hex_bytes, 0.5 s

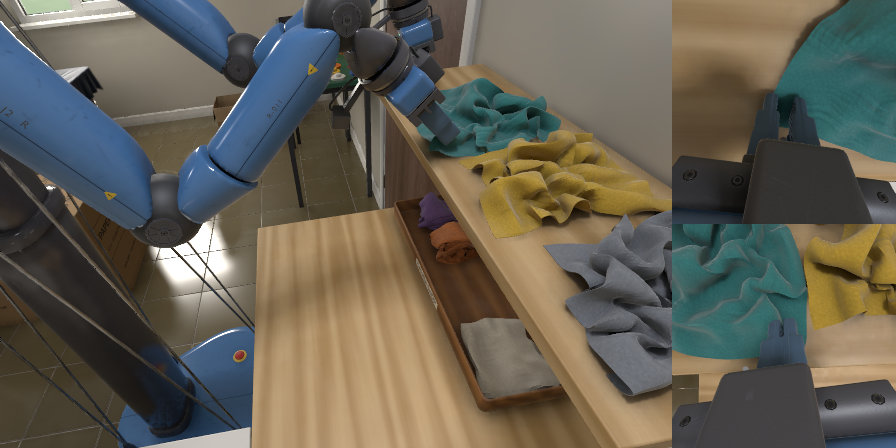R 140 252 489, 65 74 15, 23 0 -97, 2. L 156 270 719, 29 96 0, -1 0 -100, 14. Base. Camera 668, -5 65 76, 100 8 0

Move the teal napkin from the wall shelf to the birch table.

7FF803805800800800F377EC8557BB79381297EB31800800800
